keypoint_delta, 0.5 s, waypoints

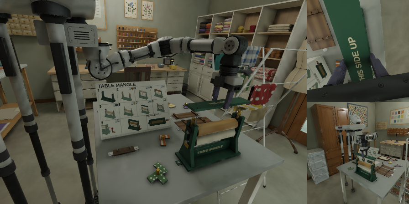R 291 227 557, 0 100 1, 37 0 -93, 54. Base. Camera 500, 2 39 92, 100 -6 0

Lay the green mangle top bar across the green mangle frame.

R502503495504500490496499508 B500500500
